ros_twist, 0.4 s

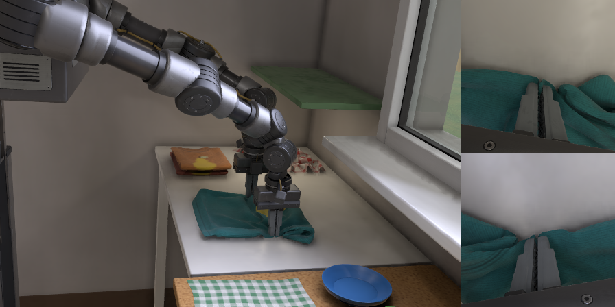R 629 -66 755, 3 0 -100, -100 -9 -3, 3. L 605 178 755, 1 0 -100, 100 9 1, 4. Base. Camera 316 -1285 1386, 14 94 -32, 99 -12 8

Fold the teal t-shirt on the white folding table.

right_twist: {linear: {x: -0.002, y: -0.002, z: 0.023}, angular: {x: 0.00, y: -0.03, z: 0.00}}
right_gripper: {position: 0.004}
left_twist: {linear: {x: -0.004, y: 0.000, z: 0.020}, angular: {x: 0.00, y: -0.05, z: 0.00}}
left_gripper: {position: 0.004}
cmd_vel: {linear: {x: 0.000, y: 0.000}, angular: {z: 0.000}}
